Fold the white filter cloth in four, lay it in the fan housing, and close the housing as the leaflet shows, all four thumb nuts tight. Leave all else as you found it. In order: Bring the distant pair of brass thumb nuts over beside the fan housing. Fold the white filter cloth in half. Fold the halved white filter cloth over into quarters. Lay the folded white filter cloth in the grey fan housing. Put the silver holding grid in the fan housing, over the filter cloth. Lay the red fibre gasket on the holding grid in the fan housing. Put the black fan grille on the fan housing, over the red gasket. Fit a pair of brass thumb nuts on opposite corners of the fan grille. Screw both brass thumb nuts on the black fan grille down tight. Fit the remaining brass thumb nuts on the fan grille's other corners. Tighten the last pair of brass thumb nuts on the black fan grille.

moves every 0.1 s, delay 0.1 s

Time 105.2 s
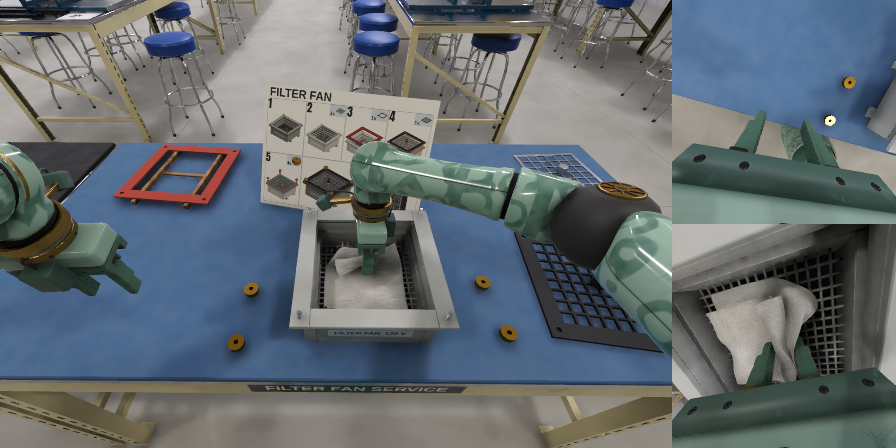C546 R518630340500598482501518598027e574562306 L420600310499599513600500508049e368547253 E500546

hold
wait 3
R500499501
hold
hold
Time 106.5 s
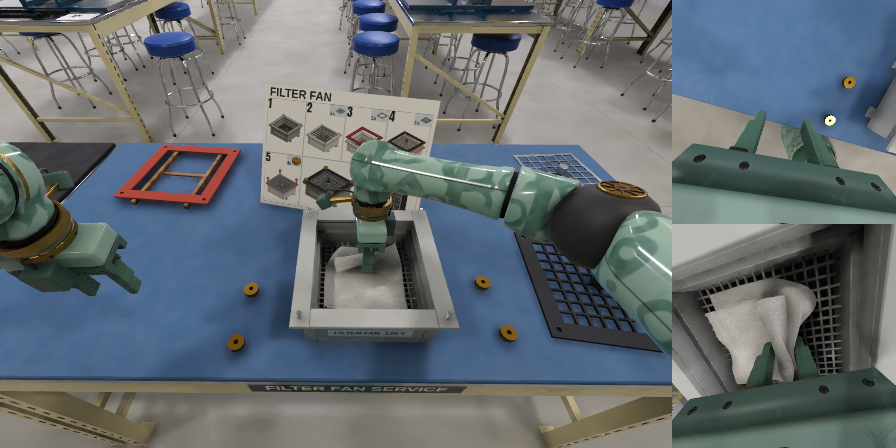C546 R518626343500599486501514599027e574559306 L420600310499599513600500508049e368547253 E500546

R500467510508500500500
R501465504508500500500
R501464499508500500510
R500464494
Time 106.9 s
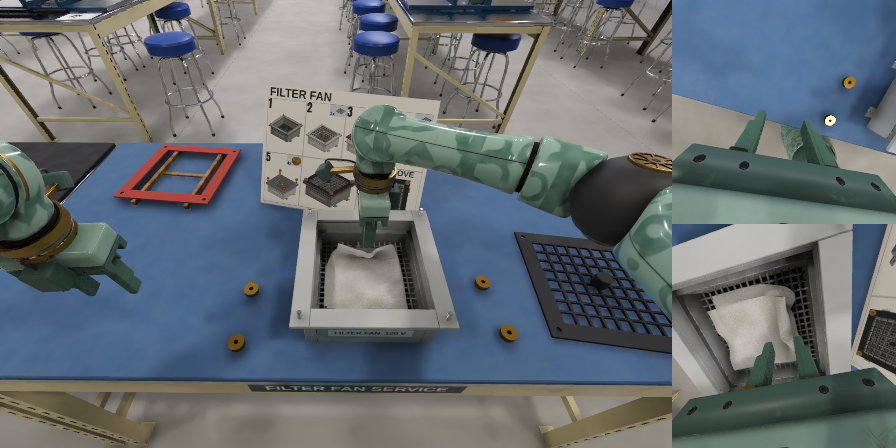C546 R518612347500600498501502600029e578551307 L420600310499599513600500508049e368547254 E500546

R499465489501500500525
R499467485
R499468482500500499525
R499469480
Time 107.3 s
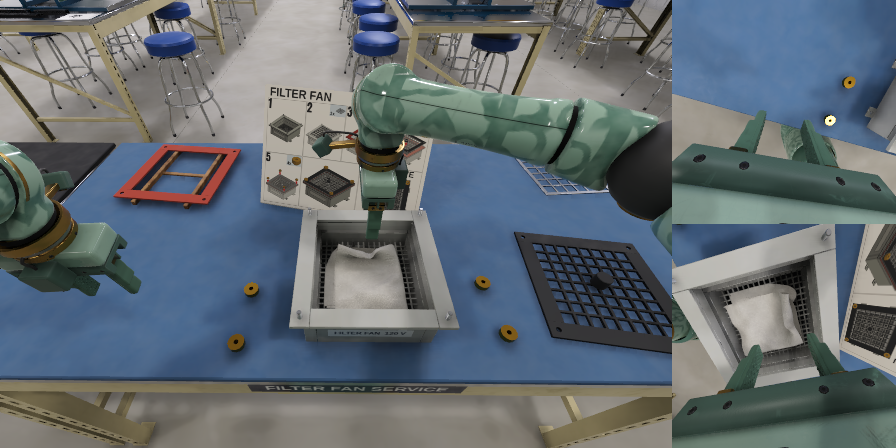C546 R518598343500600501501499600076e581541307 L420600310499599513600500508049e368547253 E500546

R499471481499500500500
R499482488
hold
R500500499
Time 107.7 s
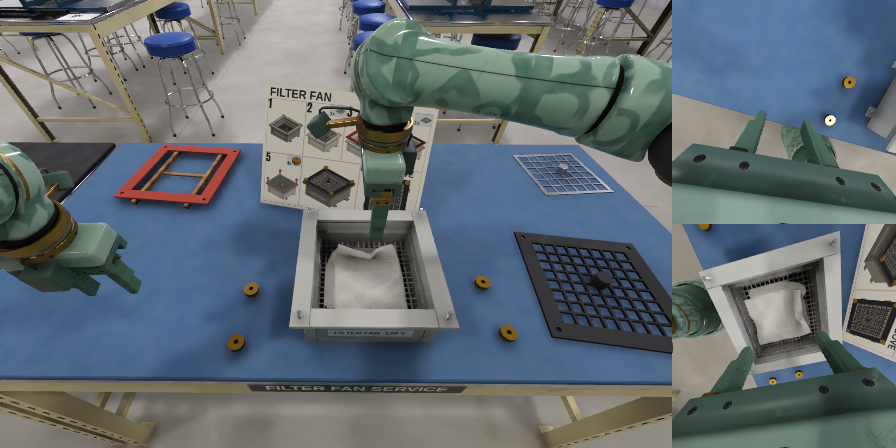C546 R517588337500600500501500600088e583536306 L420600310499599513600500508049e368547254 E500546

hold
R500501500500503500487
R497513501500520500500
R494526503500539500474
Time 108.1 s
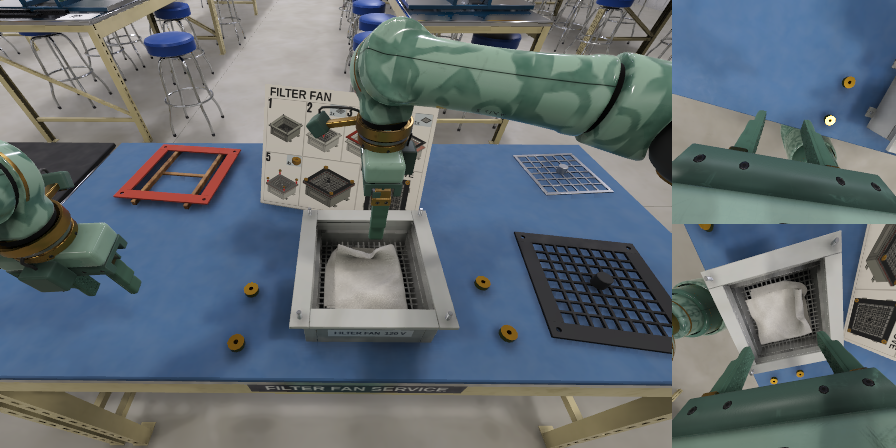C546 R517589337500600500506500600077e582536306 L420600310499599513600500508049e368547254 E500546

R493532504500549500500
R494532505501550500487
R494532504501550500500
R495532504501550501500
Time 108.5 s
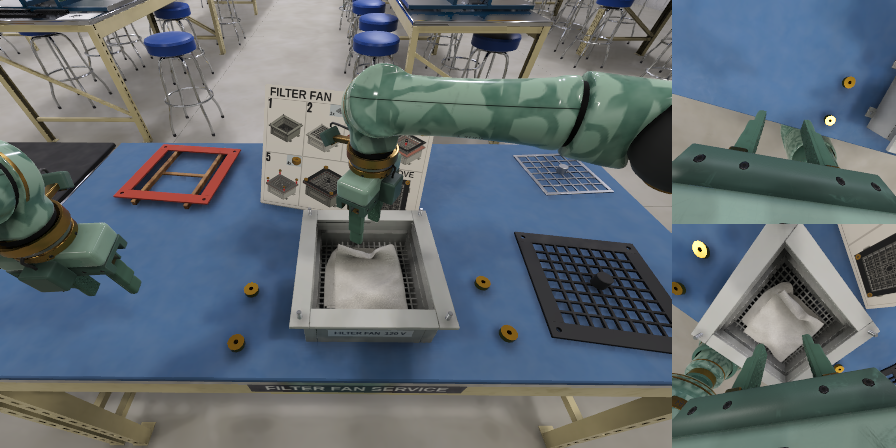C546 R514603338500600500569500573049e578538307 L420600310499599513600500508049e368547254 E500546

R495533503501550501500
R497533503500548500500
R498532502500535500500
R500531503501520500500
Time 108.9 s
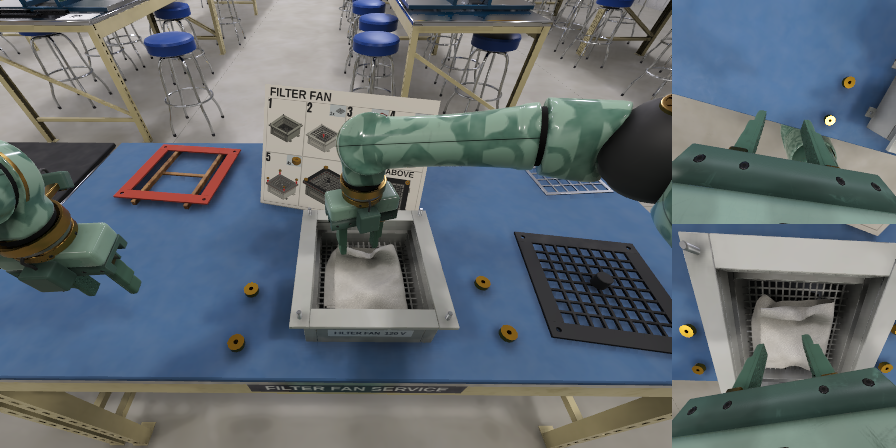C546 R512617340501600500599499511049e573542308 L420600310499599513600500508049e368547254 E500546

R500524506501509500500
R500516510
R500512512
R501512512
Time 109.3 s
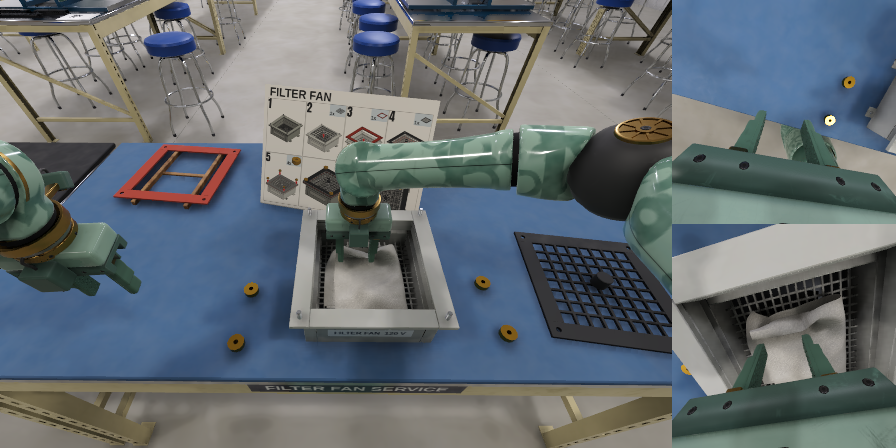C546 R512626343501600500600499499049e570548308 L420600310499599513600500508049e368547254 E500546

R501512513
R500511513
R500507511
R500503509
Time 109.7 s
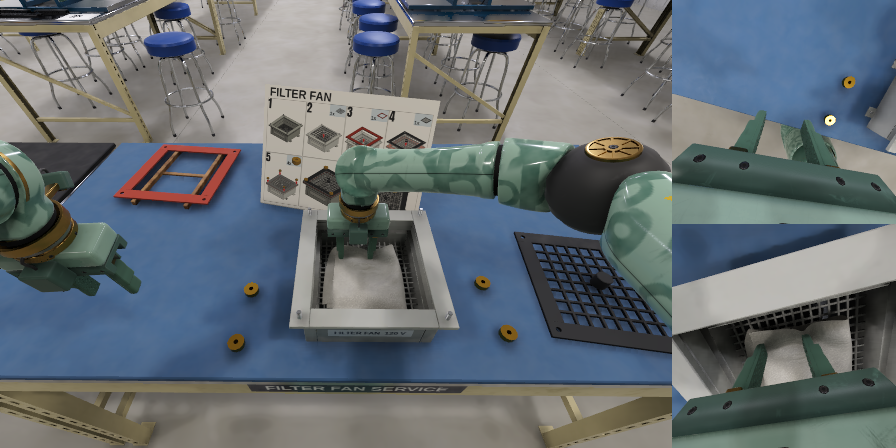C546 R512631348501600500600499499049e567552308 L420600310499599513600500508049e368547254 E500546

R500482507
R500464503
R500454497
R500455492
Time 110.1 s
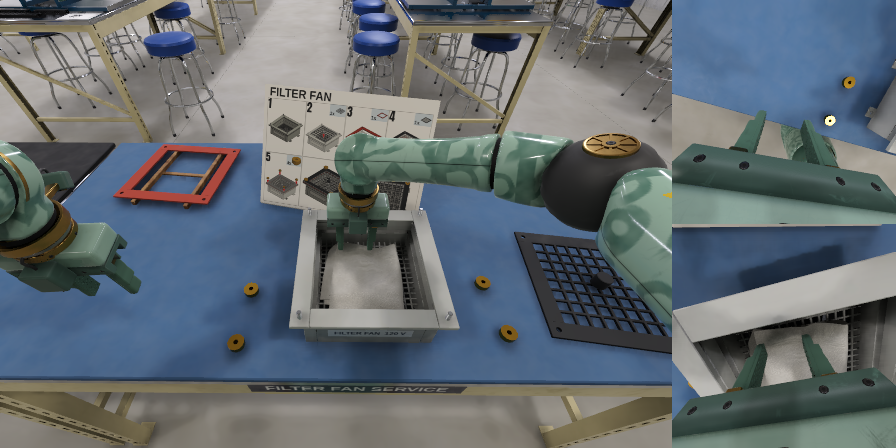C546 R512622351500600500600500499049e568546308 L420600310499599513600500508049e368547253 E500546

R500456488
R500456485
R500456484
R500457483
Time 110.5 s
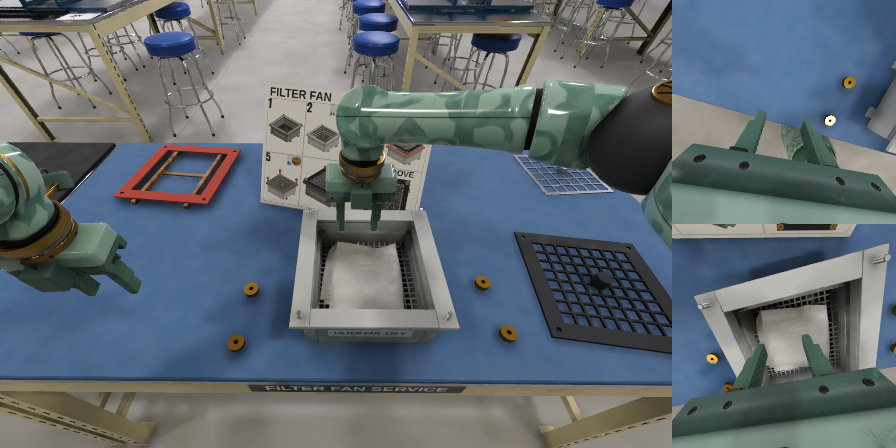C546 R512603346500600501600500499049e573533307 L420600310499599513600500508049e368547253 E500546

R500457483
R500460484
R500474489499500500500
R500490495
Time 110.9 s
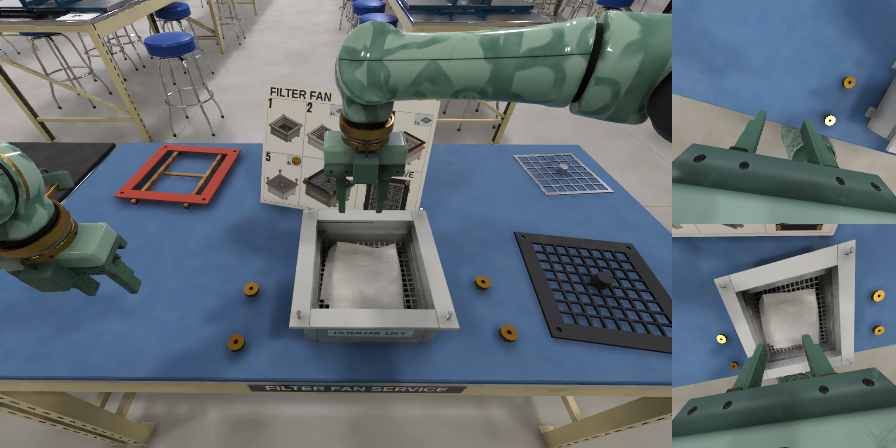C546 R512586340500600501600500499049e576523305 L420600310499599513600500508049e368547254 E500546

hold
hold
B500498501
B499494505
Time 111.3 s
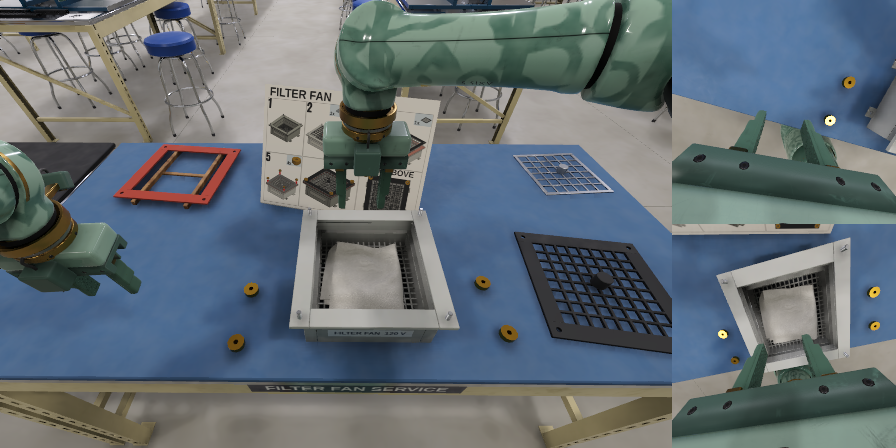C546 R512586339500600500600500499049e576523305 L420600310499599513600500508049e368547253 E500546

B499487511
B499479517
B498471523
B498465528
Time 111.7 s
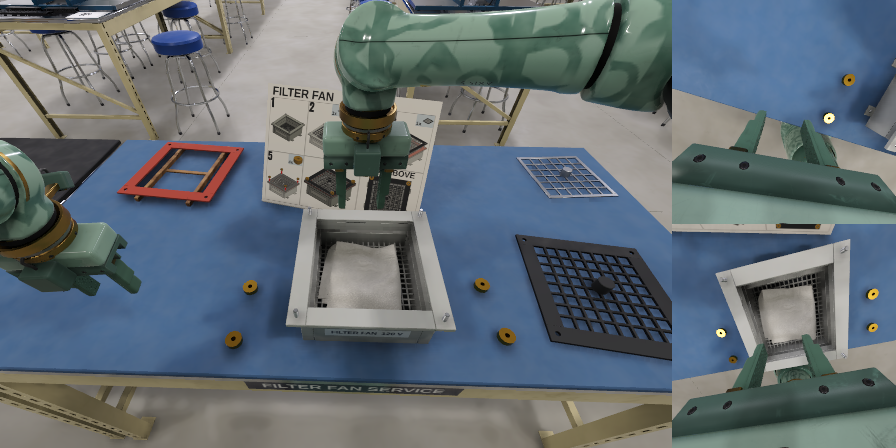C546 R512586339501600500600499499049e577523305 L420601310499599513600500508049e370547252 E500546

B498459533
B498454537
B497449541
B497445544
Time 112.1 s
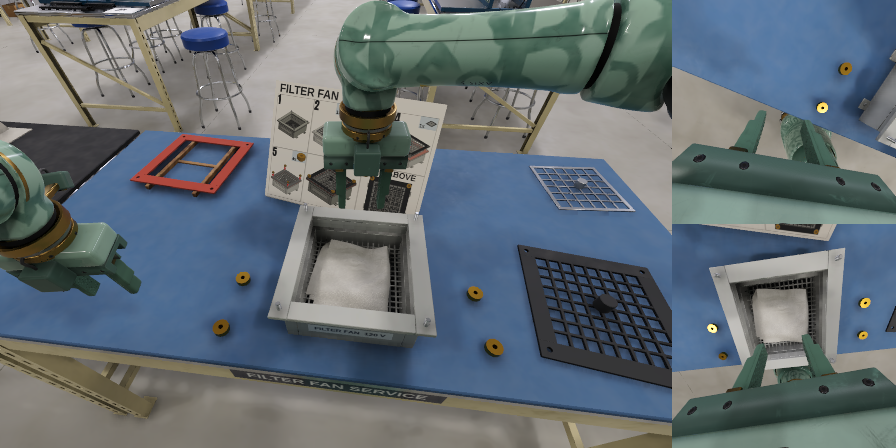C546 R512586339501600500600499499049e577523306 L420601310499599513600500508049e371547251 E500546

B497441547
B498438550
B498436551
B497435552
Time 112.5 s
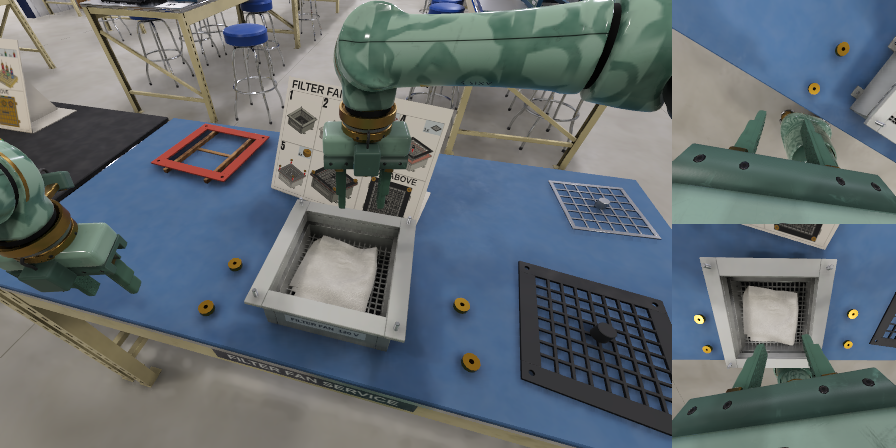C546 R512586339501600500600499499049e577523306 L420600310499599513600500508049e371547251 E500546

B497435552
B497436551
B498437550
B498440548
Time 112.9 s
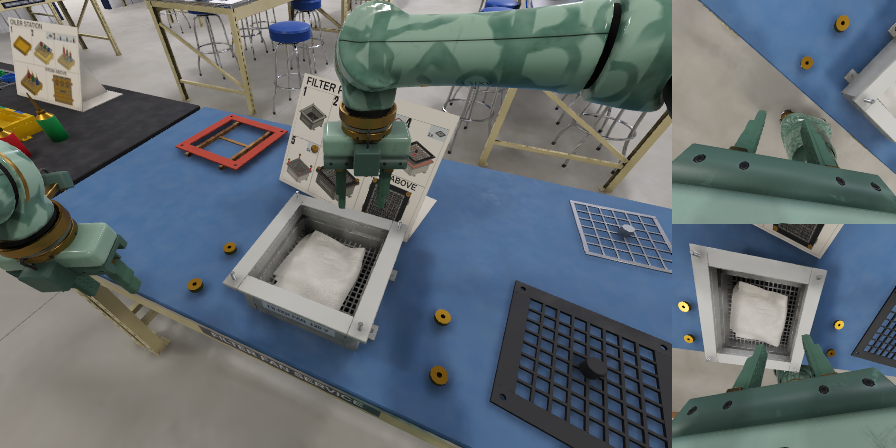C546 R512586339500600500600500499049e577523306 L420600310499599513600500508049e371547251 E500546

B498443546
B497447543
B497452539
B497457535
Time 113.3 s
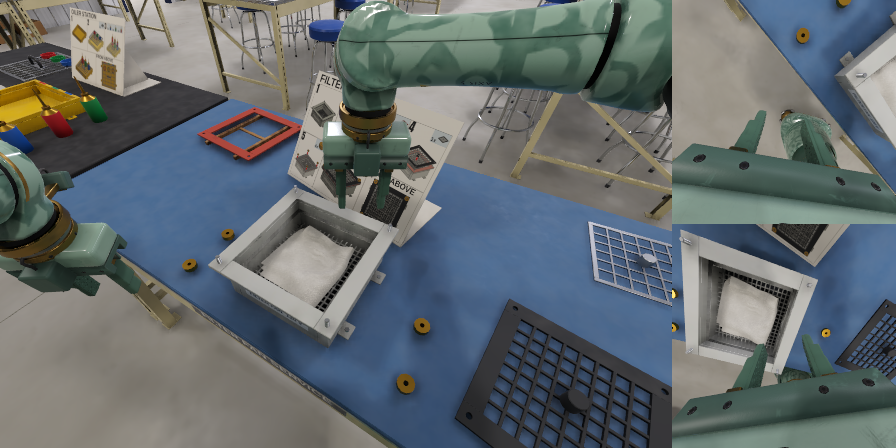C546 R512586339500600500600500499049e577523306 L420600310499599513600500508049e370547251 E500546

B498463529
B498469524
B499476519
B499483514
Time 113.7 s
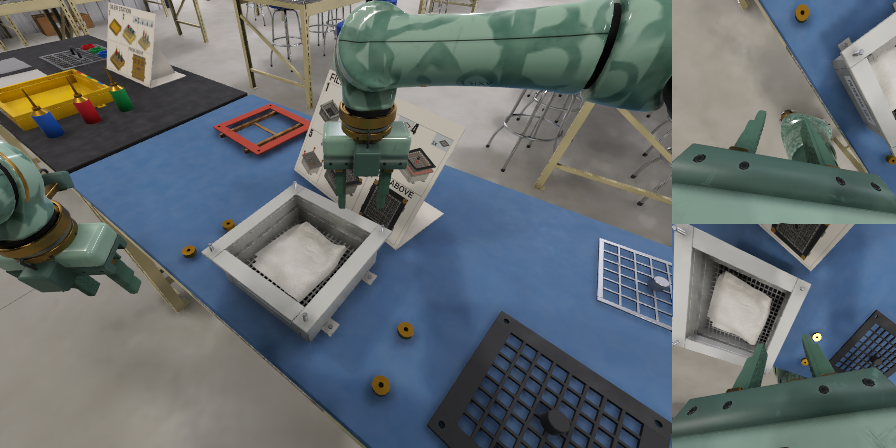C546 R512586339500600500600500499049e576523305 L420600310499599513600500508049e369547253 E500546

B499491508
hold
hold
hold
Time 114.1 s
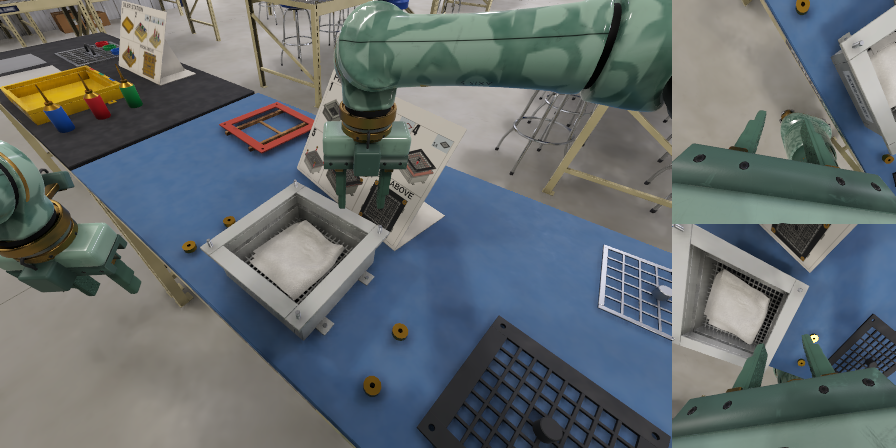C546 R512586339500600500600500499049e575523305 L420600310499599513600500508049e368547254 E500546

hold
hold
hold
hold
